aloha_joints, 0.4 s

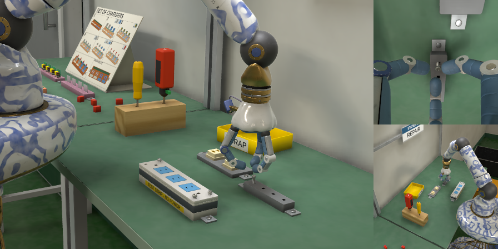R joints 51 49 -13 92 15 41 -17, 314 -443 48, 0 1 -100, 58 -81 0, 20, tips 0 -18 133, 16 9 133, -15 9 133. Torso joints 589. Base. Camera -674 -937 467, 80 53 -28, 56 -83 3
[0.896, 0.860, -0.221, 1.600, 0.261, 0.716, -0.289, 0.14, 0.000, -0.018, 0.133, 0.016, 0.009, 0.133, -0.015, 0.009, 0.133, 0.589, 0.000, 0.000, 0.000]

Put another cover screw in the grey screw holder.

[0.847, 0.696, -0.212, 1.935, 0.271, 0.544, -0.291, 0.14, 0.000, -0.017, 0.133, 0.016, 0.008, 0.133, -0.016, 0.009, 0.133, 0.589, 0.000, 0.000, 0.000]
